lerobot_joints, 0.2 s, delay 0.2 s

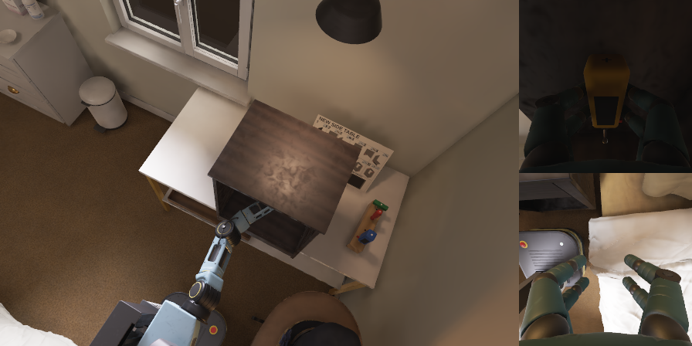R joints 14 107 -73 131 57 -37 136, 204 -400 683, 0 0 -100, -1 -100 0, 50, tips 18 -33 131, 19 33 131, -19 33 132, -19 -33 131. L joints -40 65 70 54 -109 -86 146, 100 776 1272, -23 3 97, -3 100 -4, 34, tips 18 26 130, 19 -25 130, -19 -25 130, -19 26 131. Torso joints 613. Base. Camera 195 205 2448, -12 39 -91, 88 47 8
{"right_j1.pos": 14.1, "right_j2.pos": 106.7, "right_j3.pos": -73.1, "right_j4.pos": 131.5, "right_j5.pos": 56.6, "right_j6.pos": -36.8, "right_j7.pos": 135.6, "right_grip.pos": 45, "right_thumb_x.pos": 18.2, "right_thumb_y.pos": -33.3, "right_thumb_z.pos": 131.0, "right_index_x.pos": 18.6, "right_index_y.pos": 33.2, "right_index_z.pos": 131.0, "right_middle_x.pos": -18.6, "right_middle_y.pos": 33.4, "right_middle_z.pos": 131.6, "right_ring_x.pos": -18.6, "right_ring_y.pos": -32.7, "right_ring_z.pos": 131.3, "left_j1.pos": -39.6, "left_j2.pos": 64.9, "left_j3.pos": 69.7, "left_j4.pos": 54.3, "left_j5.pos": -109.2, "left_j6.pos": -86.2, "left_j7.pos": 146.3, "left_grip.pos": 31, "left_thumb_x.pos": 18.3, "left_thumb_y.pos": 25.6, "left_thumb_z.pos": 130.5, "left_index_x.pos": 18.6, "left_index_y.pos": -24.8, "left_index_z.pos": 130.1, "left_middle_x.pos": -18.6, "left_middle_y.pos": -24.8, "left_middle_z.pos": 130.0, "left_ring_x.pos": -18.6, "left_ring_y.pos": 25.6, "left_ring_z.pos": 130.8, "t1.pos": 613.4, "forward.pos": 0.0, "left.pos": 0.0, "turn_left.pos": 0.0}

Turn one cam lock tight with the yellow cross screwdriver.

{"right_j1.pos": 14.1, "right_j2.pos": 106.7, "right_j3.pos": -73.1, "right_j4.pos": 131.4, "right_j5.pos": 56.6, "right_j6.pos": -36.7, "right_j7.pos": 135.6, "right_grip.pos": 45, "right_thumb_x.pos": 18.1, "right_thumb_y.pos": -33.3, "right_thumb_z.pos": 131.1, "right_index_x.pos": 18.6, "right_index_y.pos": 33.0, "right_index_z.pos": 131.0, "right_middle_x.pos": -18.6, "right_middle_y.pos": 33.3, "right_middle_z.pos": 131.6, "right_ring_x.pos": -18.6, "right_ring_y.pos": -32.8, "right_ring_z.pos": 131.4, "left_j1.pos": -41.3, "left_j2.pos": 63.2, "left_j3.pos": 73.4, "left_j4.pos": 56.1, "left_j5.pos": -110.3, "left_j6.pos": -84.5, "left_j7.pos": 146.9, "left_grip.pos": 18, "left_thumb_x.pos": 18.1, "left_thumb_y.pos": -12.6, "left_thumb_z.pos": 111.5, "left_index_x.pos": 18.6, "left_index_y.pos": 27.9, "left_index_z.pos": 84.8, "left_middle_x.pos": -18.6, "left_middle_y.pos": 27.6, "left_middle_z.pos": 84.5, "left_ring_x.pos": -18.6, "left_ring_y.pos": -28.3, "left_ring_z.pos": 88.8, "t1.pos": 613.6, "forward.pos": 0.2, "left.pos": 0.0, "turn_left.pos": 0.0}
